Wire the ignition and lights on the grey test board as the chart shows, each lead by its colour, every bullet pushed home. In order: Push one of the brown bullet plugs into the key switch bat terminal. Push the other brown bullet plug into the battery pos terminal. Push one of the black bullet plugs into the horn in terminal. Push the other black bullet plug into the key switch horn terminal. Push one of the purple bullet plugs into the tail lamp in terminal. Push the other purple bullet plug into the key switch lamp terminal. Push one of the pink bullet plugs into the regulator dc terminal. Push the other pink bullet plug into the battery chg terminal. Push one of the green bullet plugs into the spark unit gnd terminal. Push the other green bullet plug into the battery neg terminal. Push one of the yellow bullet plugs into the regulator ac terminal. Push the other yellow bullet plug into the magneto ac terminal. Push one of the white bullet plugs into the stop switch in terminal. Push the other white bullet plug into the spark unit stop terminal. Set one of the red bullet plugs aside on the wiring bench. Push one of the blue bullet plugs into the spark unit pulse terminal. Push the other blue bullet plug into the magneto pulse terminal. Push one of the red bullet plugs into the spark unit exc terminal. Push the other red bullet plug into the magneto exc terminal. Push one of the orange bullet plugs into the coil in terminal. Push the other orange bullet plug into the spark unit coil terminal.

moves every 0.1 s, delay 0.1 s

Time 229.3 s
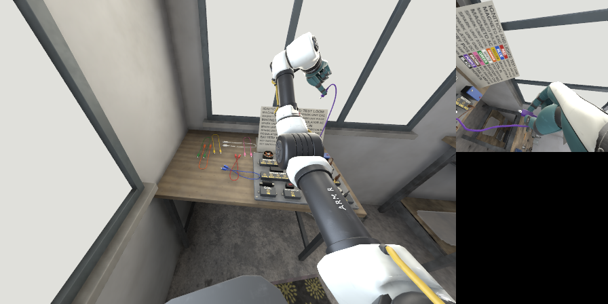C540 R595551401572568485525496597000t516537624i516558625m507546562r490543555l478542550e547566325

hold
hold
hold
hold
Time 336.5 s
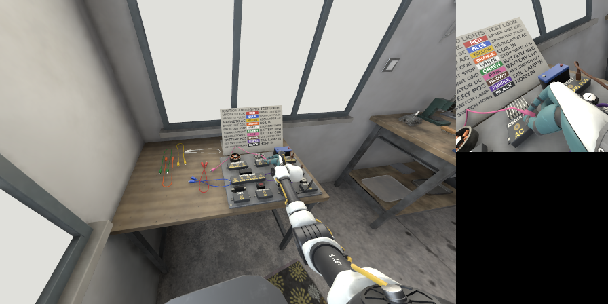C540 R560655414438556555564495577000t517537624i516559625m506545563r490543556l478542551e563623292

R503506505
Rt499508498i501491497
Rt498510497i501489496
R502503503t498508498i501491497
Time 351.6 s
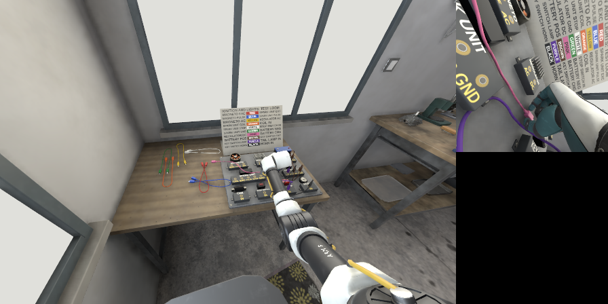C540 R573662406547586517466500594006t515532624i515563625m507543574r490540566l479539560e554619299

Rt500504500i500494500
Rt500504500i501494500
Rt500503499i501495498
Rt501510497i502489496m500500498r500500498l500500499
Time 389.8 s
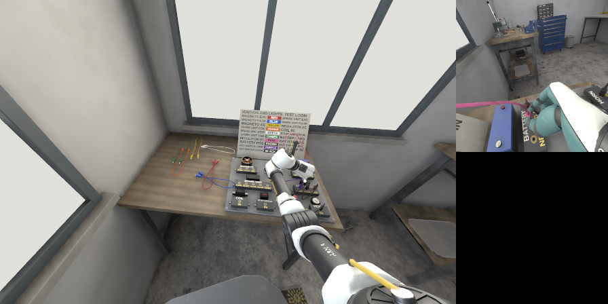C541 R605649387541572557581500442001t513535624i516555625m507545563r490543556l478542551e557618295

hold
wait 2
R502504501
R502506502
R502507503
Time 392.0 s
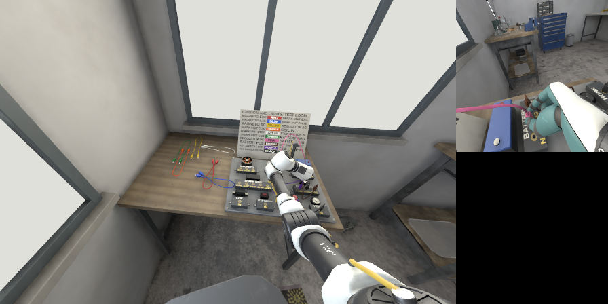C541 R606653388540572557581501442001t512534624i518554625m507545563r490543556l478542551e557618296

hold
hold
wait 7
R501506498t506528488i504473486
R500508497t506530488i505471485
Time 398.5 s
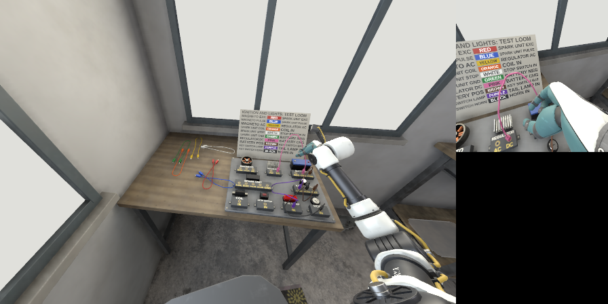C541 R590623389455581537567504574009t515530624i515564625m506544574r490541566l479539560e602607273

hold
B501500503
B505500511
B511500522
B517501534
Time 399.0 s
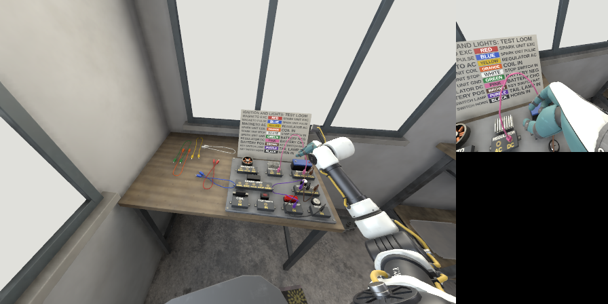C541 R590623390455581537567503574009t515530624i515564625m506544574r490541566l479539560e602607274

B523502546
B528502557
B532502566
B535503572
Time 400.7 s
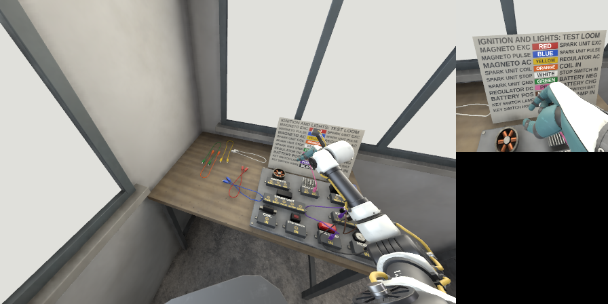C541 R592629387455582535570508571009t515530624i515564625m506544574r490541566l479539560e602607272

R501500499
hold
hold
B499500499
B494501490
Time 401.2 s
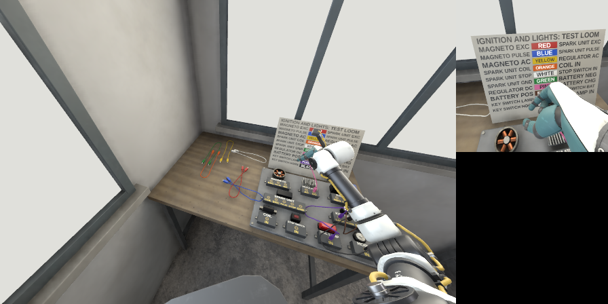C541 R593629387455582535570508571009t515530624i515564625m506544574r490541566l479539560e603607272

B483504474
Rm500499500 B470507455
B461509443
B460509441
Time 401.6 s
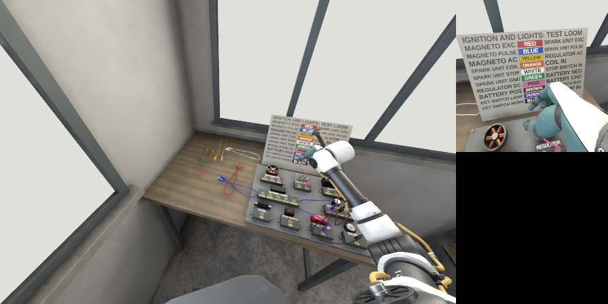C541 R593629386455582535570508571009t515530624i516564626m506543575r490541566l479539560e604607270

Ri499500500 B465508448
B477505464
B490502484
Ri498500500
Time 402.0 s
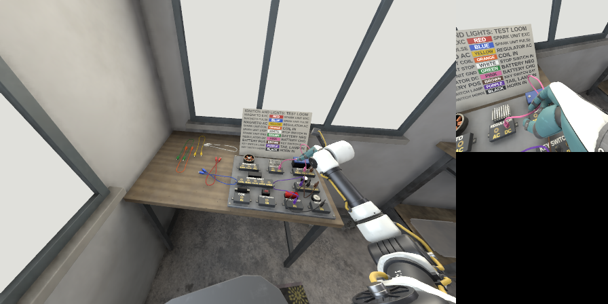C540 R592628388455582535570508571009t515530624i516564626m506543574r490541566l479539560e602607273

Rm500501500
hold
Ri499500499
hold
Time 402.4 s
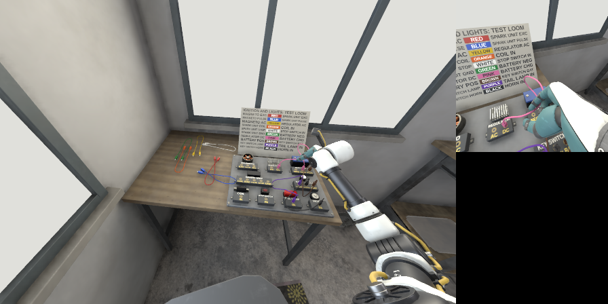C541 R593629387455582535570508571009t515530624i515564626m506543574r490541566l479539560e603607272

hold
Ri499500500
hold
hold
Rm499498500r500498500l501498500
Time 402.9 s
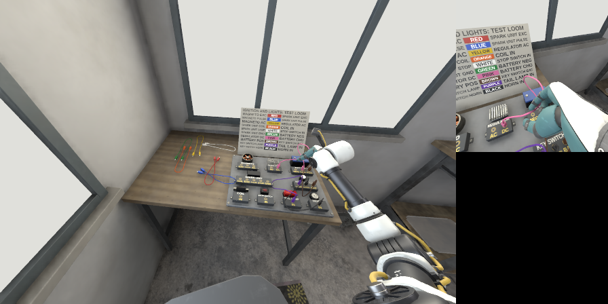C541 R593629387455582535570508571009t515530624i515564625m506544574r490540566l479539560e603607272

Ri500499500m499498503r499499504l501500505
Rm499502507r499501507l501501506
Ri500501500m499502507r499501507l499501506
Rm499503507r499502507l499501506
Rm500503507r499502507l499502506
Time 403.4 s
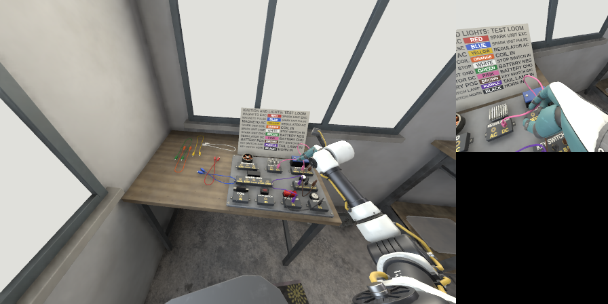C541 R593629387455582535570508571010t515530624i516567626m505543580r489540573l479539566e603607272

Rm500504507r499503507l499502506
Rm500504507r500503507l499503506
Rm499504507r500504507l499503506
Rm499505507r500504507l499504506
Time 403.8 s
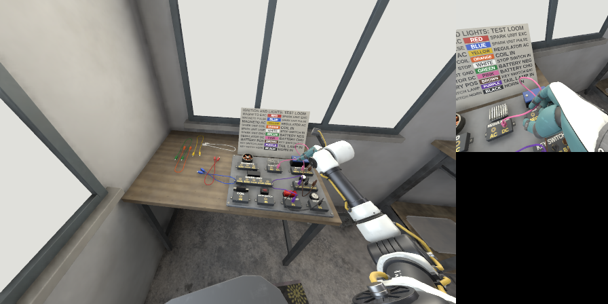C541 R593629387455582535570508571012t515530624i516568626m506545587r488544582l477542575e603607272

Rm500505507r500505507l500504506
Rm500506507r500505507l500505505
Rm500506507r500506506l500505505
Rm499507507r500506506l500506505
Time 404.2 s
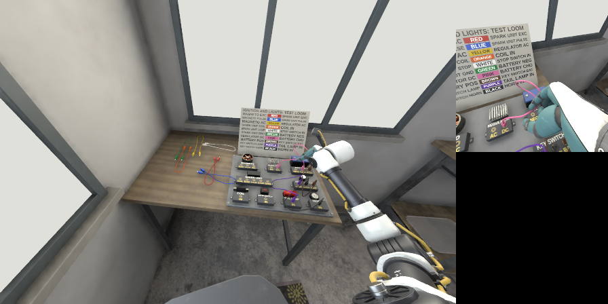C541 R593629387455582535570508571014t515530624i515565625m505551596r488550592l477547582e603607272

Rm500507506r500507506l500506505
Rm500507506r500507506l500505504
Rm500508506r500508505l500504504
Rm500508506r500508505
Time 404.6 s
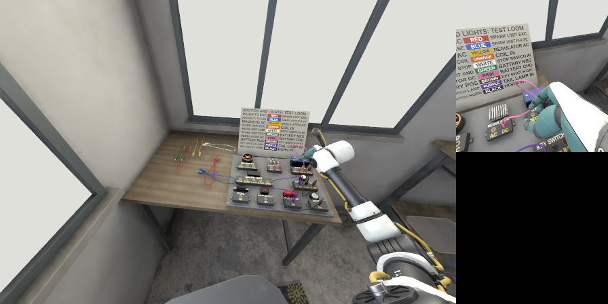C541 R593628387455582535570508571017t515530624i516565625m505559604r488559600l476554588e603607272

Rm500509505r500509505l500502503
Rm500509505r500509504l500502503
Rm500510504r500507504
Rm500510504r500505503l501502503
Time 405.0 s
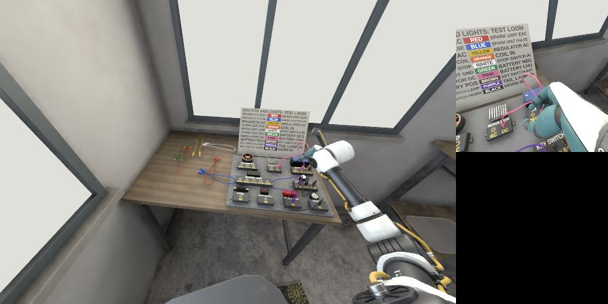C541 R593628387455582535570508571022t515530624i516564625m504570611r488570606l476557592e603607272

Rm500510503r500504503
Rm500508503r500503503l500502502
Rm500505503r500503503l500502502
Rm500503503r500503503l500502502
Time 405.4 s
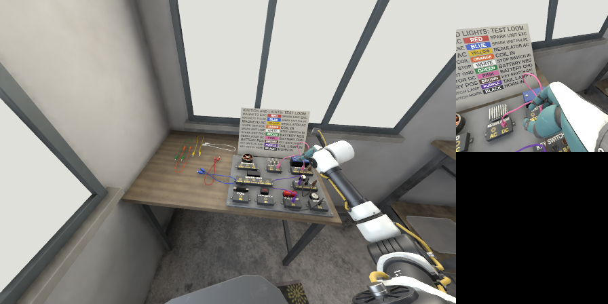C541 R593628387455582535570508571029t515530624i515564625m504582615r488575610l477559595e603607272

Rm500503503r500503503l500502502
Rm500503502r500503502l500502502
Rm500504502r500503502l500502502
R502500498m500504502r500504502l500502502
R503499498500499500500m500503502r500503502l500502502
R504497497499498501500m500503502r500503502l500502502
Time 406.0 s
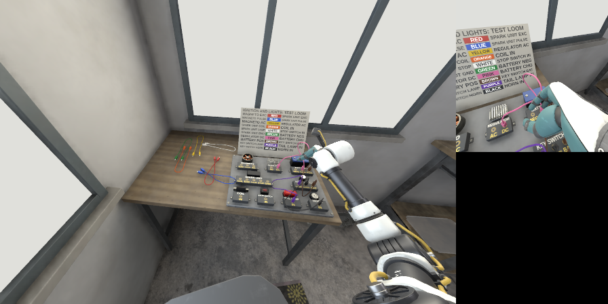C541 R593628387455582535570508571032t515530624i515564625m504589620r488582615l477563600e603607272

R506494496499496501500m500503502r500503502l500502502
R509490495499495502500m500504502r500503502l500502502
R511487494498493502500m500504502r500504502l500502502
R512485492497492502500m500504502r500504502l500503502
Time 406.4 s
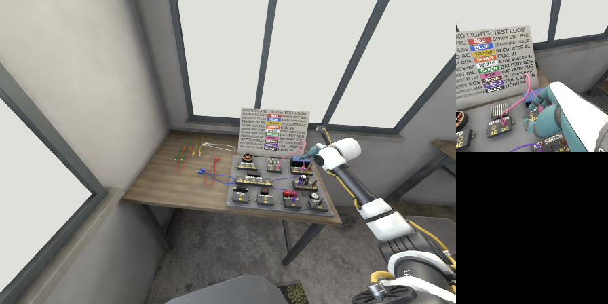C541 R594625386452582531566510575034t515530624i515564625m504594623r488586618l477566602e607603271

R513483492497491502500m500504501r500504501l500503502
R513482491497490502500m500504501r500504501l500503502
R514481491497490503500r499504501l500503501
R513482491497490503500r499503501l500504501
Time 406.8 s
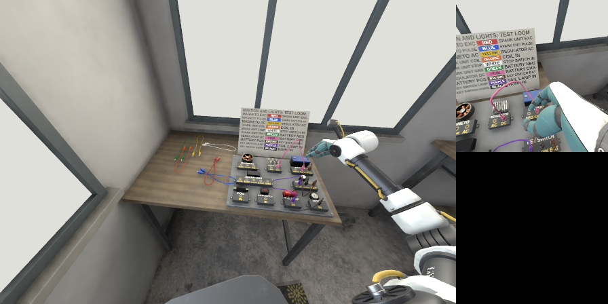C541 R598618383446582521555515582037t515530624i515564625m504599625r488592620l477570605e614591270

R513482492497491502500r500504501l500504501
R511483492497492501500r500504501
R509487493497493501500r500504501l500503501
R508490494498494501500r500504501l500503501
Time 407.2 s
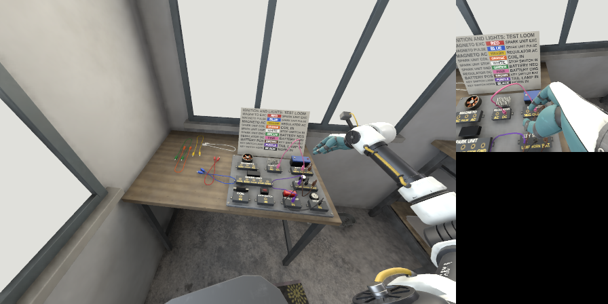C541 R602611380443581512545519587037t515530624i515564625m504600625r488597621l477575606e617582271

R506494495499496501500l499503501
R505497496499498501500l499503501
Rl499503501
Rl500503500
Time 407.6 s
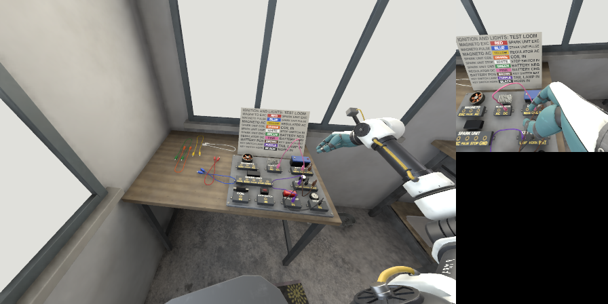C541 R604608379441580507541522589037t515530624i515564625m504600625r488600622l476579608e617579272

Rl500504500
hold
Ri500499500m500484498r500485500l500491500
R502502500500501500500t500503499i500495499m501448470r501447477l503461483
R502502504500503499500t500499500i500499500m502448450r502444444l504457456
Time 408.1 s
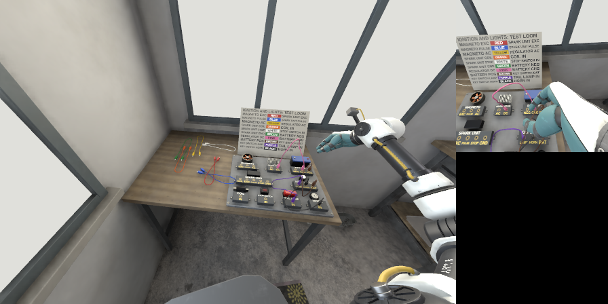C541 R604608379441580507541522589031t515530624i515564625m504587623r488589622l475575608e617580272

R502504509501508499500t501506498i501493498l503475454
R502505514501512499500t500498501i500503501
R502509518502517499500t500503499i500496499l500501492
R502512521502522499500t499498501i499505501
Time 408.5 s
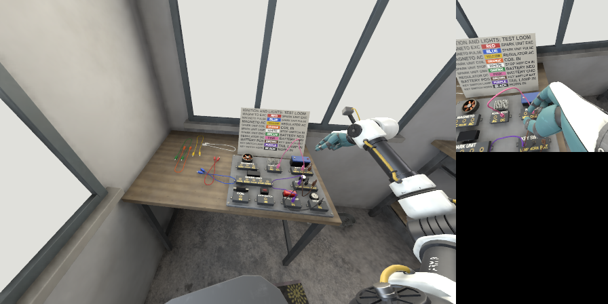C541 R604609384443581515551520583005t515532624i516560625m506544575r490540567l479539560e614585275

R502516520503527499500m500500499
R502517519503530498500
R501521514504532498500t500499500
R500523510504533498500
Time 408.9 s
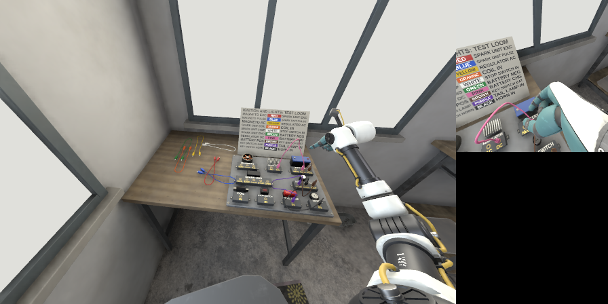C541 R605615393454581537578517560007t515531624i515562625m506544575r490540566l479539560e604598281

R500528502505535497500
R499529497505535497500
R498532488506534496500
R498534482506533496500
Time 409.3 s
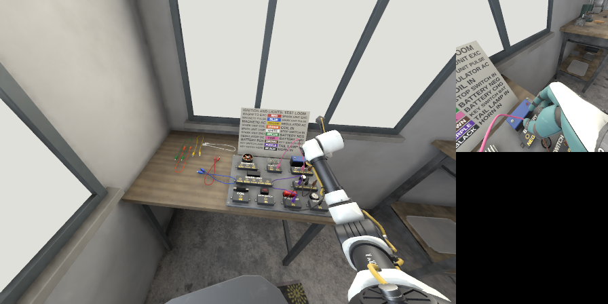C541 R606624394479579558597511520008t515530624i515563625m506544574r490540566l479539560e589612285

R498532478505529496500
R498527479504524496500
R499520482503517497500
R500515486502511498500
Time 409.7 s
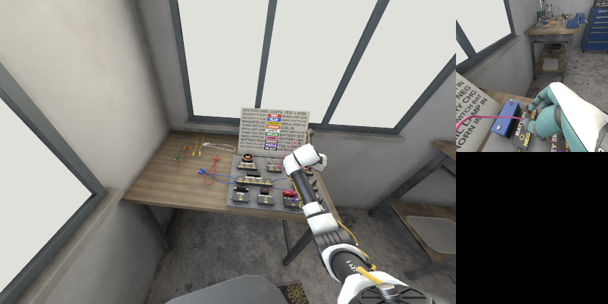C541 R605635387507575565598505484008t515530624i515563625m506544574r490540566l479539560e577622282

R501508492502505499500
hold
R502502498
hold
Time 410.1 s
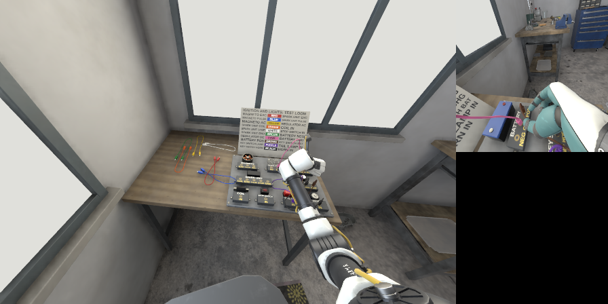C541 R605638384512574566597504477008t515530624i515563625m506544574r490540566l479539560e574624280

hold
R502504503
R503508507
R504514513
R505518517
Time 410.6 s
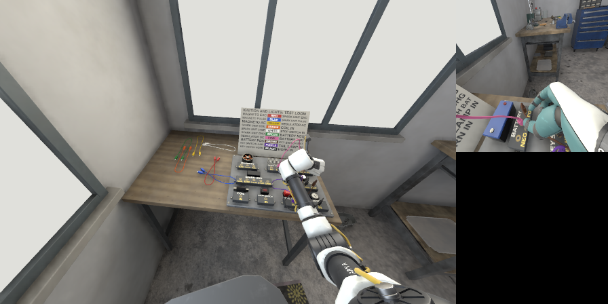C541 R606639386512574566597504477008t515530624i515563625m506544574r490540566l479539560e573624281

R505519517
R505519514
R504517509
R503514506
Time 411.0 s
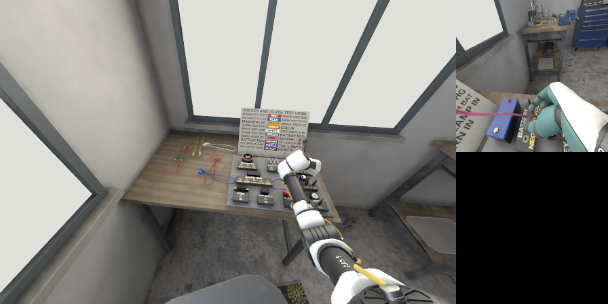C541 R607646393512574566597504477008t515530624i515563625m506544574r490540566l479539560e569622287

R502510503
R502507502
hold
hold
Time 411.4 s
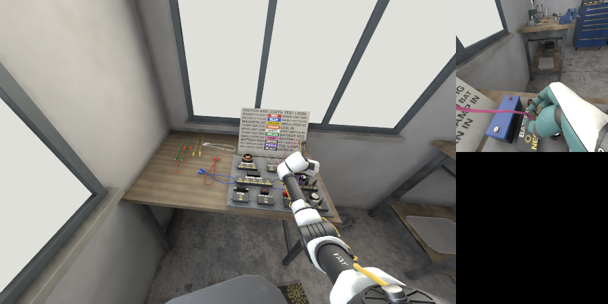C541 R608650394512574566597504477008t515530624i515562625m506544574r490540566l479539560e568621288

R501502499i499502501
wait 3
R501503499t500505500i501494500
R501504499
R501505499i501495500
Rt500503499i500495498
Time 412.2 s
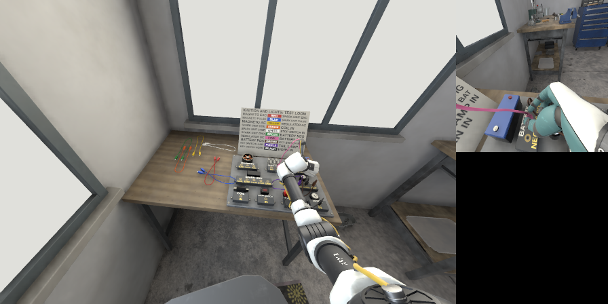C541 R608650394512574566597504477002t515534624i516559626m506544574r490540566l479539560e568622288

R501504499t501512496i502486495m500500498r500501498l500500498
R501505499t501509497i502490496m500500497r500500497
R501506499t500505498i501494498m500500497r500500497l501500497
R500508499t500506498i501494498m500500497r500500497
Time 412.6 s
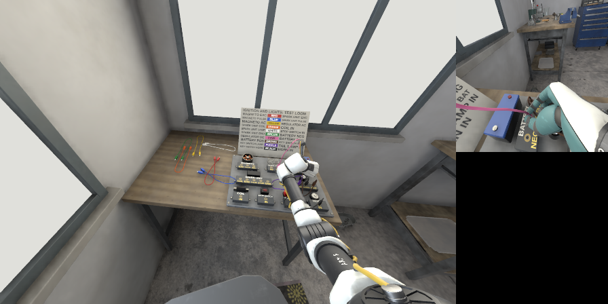C541 R608651394512574566597504477000t515537623i517554625m506544572r490540564l478539558e567622288

R500510499t500508498i501493498m500500497l501501498
R500511498t500509498i501491497m500500497r500501498l500501498
R500513498t500510497r500501498
R500514498t500511496i501489496
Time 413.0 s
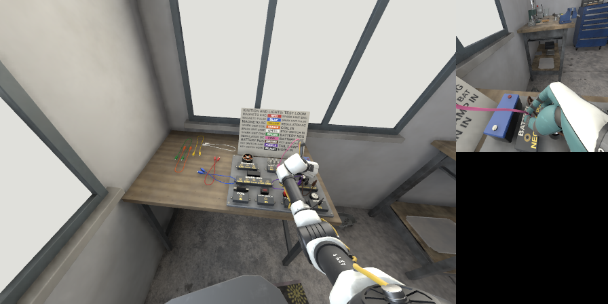C541 R608651394513573567597504477000t516537624i517554625m506544569r490541561l479540555e567622288

R500514498t500513496i502488496m500500499
Rt500514495i502487495m500500498r500501499l500501499
Rt500515495i502486494r500501498l500501498
Rm500501497r500501497
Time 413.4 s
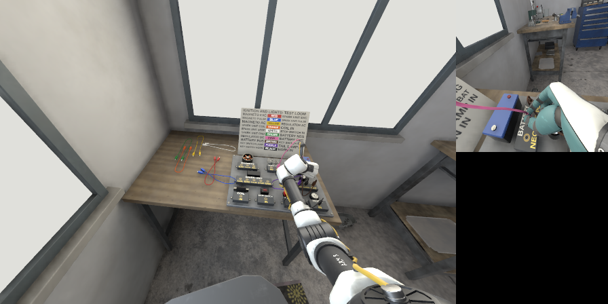C540 R608652394513573567597504477000t517537624i517553625m506544567r490541560l478540554e568622288

Rt500513496i502489496l500501498
R501502500500500500500t500511496i502491496m500501498r500501498
Rm500500498
Rt500511496
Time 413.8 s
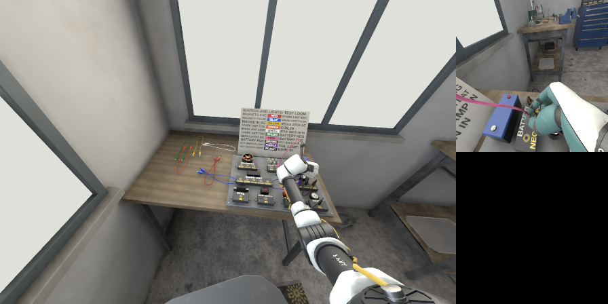C541 R608652394513573567597504477000t517537624i517552624m506545564r490542557l478542552e568622288

hold
hold
R501501499
hold
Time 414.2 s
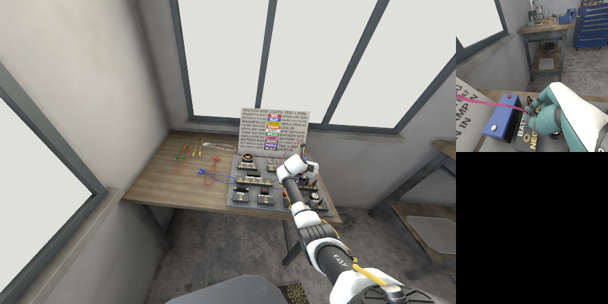C541 R608651394513573567597503477000t517538623i517553624m506545563r490543557l478542552e567622288

hold
hold
Rl500500499
Rt499507498i500494498m500500502r500499501l501499501
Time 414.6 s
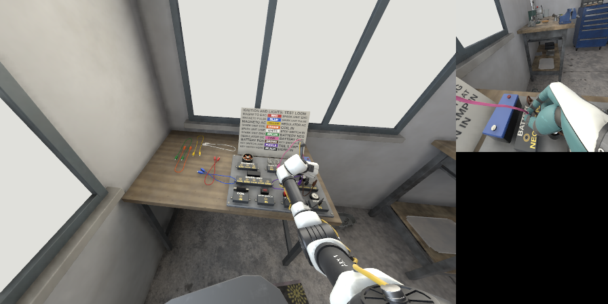C541 R608651394513573567597503477000t517538623i517553624m506545563r490543557l478542552e568622287

Rt499499500i499503500m500497504r500499502l501498505
Rt499493501i499509501m500499509r500499505l501498507
Rt499492501i499511501m500500506r500499504l500499503
Rt499493501i499510501m500500503l500500502
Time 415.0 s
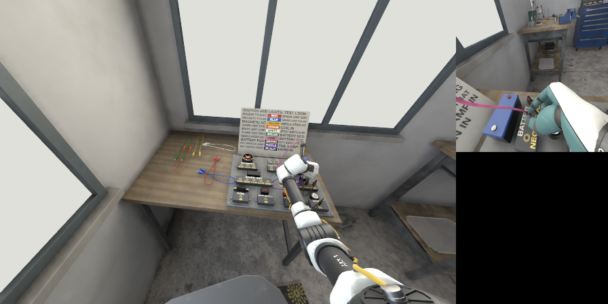C541 R608651394513573567597503477000t516536624i516556625m506543568r490542559l479540556e568622287

Rt500497500m500500502r500500502l500500502
Ri499505500m500500502r500500502
Rm500500502r500500502
R501506499499500501500i499502500m500500502r500500502
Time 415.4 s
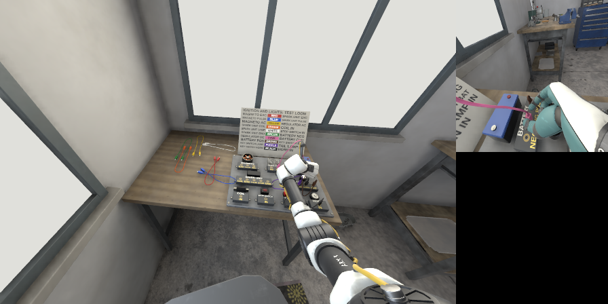C541 R608651394513573567597503477009t515530624i515565625m506543572r490541563l478540559e568622287

R500510499i499501501l501499501
R499506497498501501500i499500501r500500502
R499496495499500501500r500499501
R499485491500500501500i500499500r500499501
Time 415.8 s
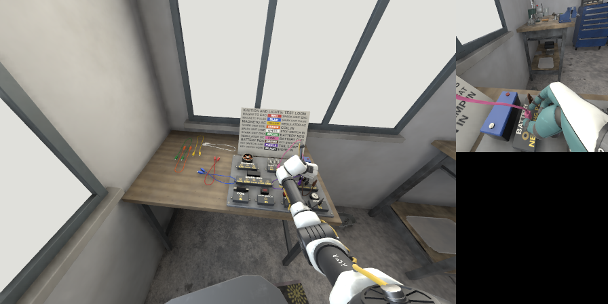C541 R607654393513574566597504477010t515530624i515566626m507543574r490541565l479539560e567622287

R498480486i500499500
R494474481500500500500i500498500
R487472479500499500500
R477472480500497499500
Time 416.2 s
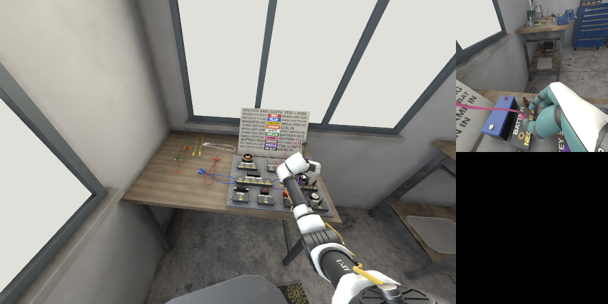C541 R605646388512574566597504477009t515530624i515565626m507543574r490540566l479539560e570624283

R467477485500496499500
R455485494500495500500
R449493503500494500500
R451500509500493500500
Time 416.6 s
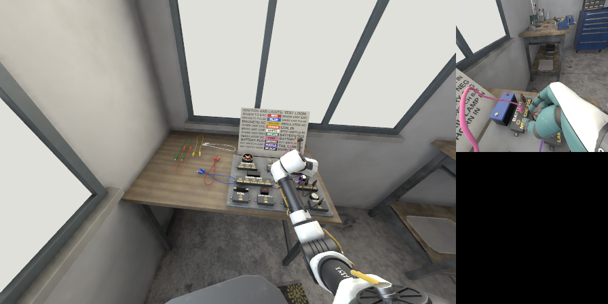C541 R593636383510574567598503481009t515530624i515564626m506543574r490540566l479539560e566628279

R459505511500494501500
R471507510500496501500
R483507507500497501500
R492505504
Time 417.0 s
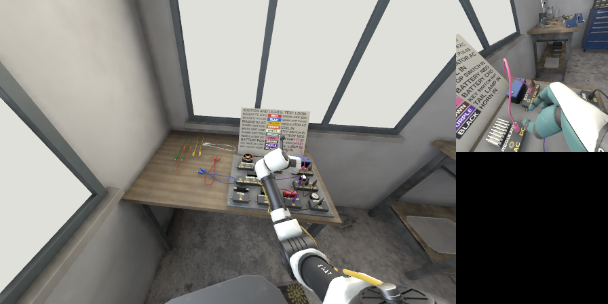C541 R576637387505574567599504489009t515530624i515564626m506543574r490540566l479539560e553629282

R498503501
hold
hold
hold
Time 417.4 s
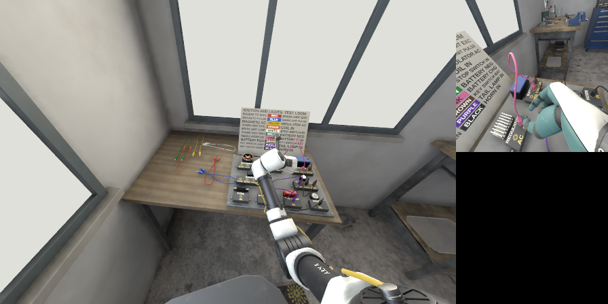C541 R573638388503574567599504490009t515530624i515564626m506543574r490540566l479539560e551629282

R502504502
R503508506
R503514513
R503518517
